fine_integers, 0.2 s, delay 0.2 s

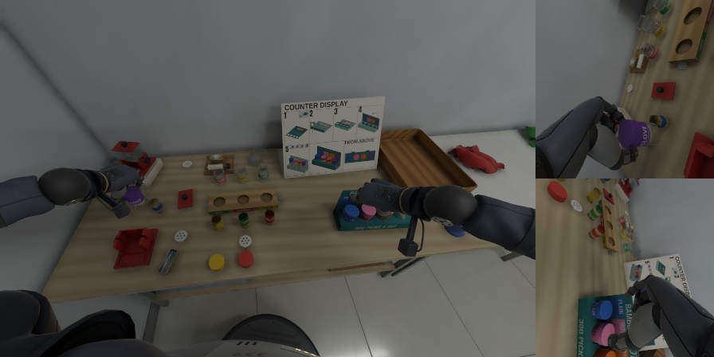R 477 -223 164, 34 -19 -92, 49 87 0, 47, tips 15 4 125, 15 89 126, 6 44 74, -10 41 64, -22 39 57. L 426 477 168, 11 41 -91, -97 25 0, 26, tips 15 -18 124, 15 -74 125, 6 -45 63, -10 -43 56, -22 -42 51. Base. Camera 127 12 656, 64 10 -76, 15 -99 0
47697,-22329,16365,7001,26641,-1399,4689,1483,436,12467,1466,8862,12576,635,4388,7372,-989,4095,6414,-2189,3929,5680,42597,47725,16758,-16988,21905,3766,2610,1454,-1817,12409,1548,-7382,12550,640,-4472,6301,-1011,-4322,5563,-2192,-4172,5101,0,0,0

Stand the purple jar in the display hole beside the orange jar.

47679,-22329,16310,7006,26656,-1398,4715,1478,443,12468,1459,8884,12574,636,4402,7401,-989,3998,6574,-2125,3905,6002,47981,39349,16766,-14434,23325,3251,1084,1554,-3017,12309,1668,-6171,12317,642,-4474,6292,-1023,-4357,5535,-2153,-4171,5105,3,0,0
